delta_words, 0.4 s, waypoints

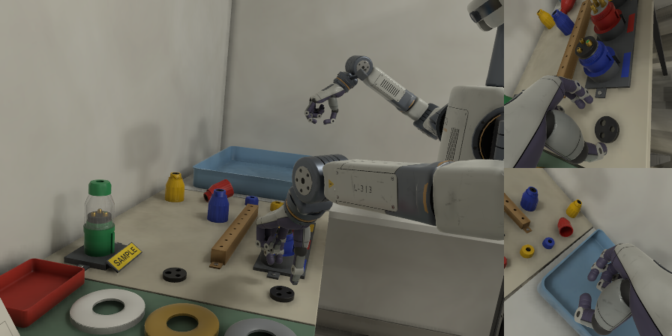R 231 137 1354, -1 100 0, -100 -1 -6, 10, tips 17 29 106, 18 65 108, 7 44 74, -10 40 66, -21 40 59. L 90 333 710, 0 100 1, 40 1 -92, 62, tips 15 -8 124, 24 -85 126, 6 -85 125, -10 -40 66, -22 -39 60. Camera 1171, 2 21 98, 100 -9 0

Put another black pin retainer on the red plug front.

R near 1 tipaway 0t500500500i500500500m500500499r500500500l499500500 L down 9 near 1 tipaway 0 open 1t500500500i500499500m500500500r500500499l500500500
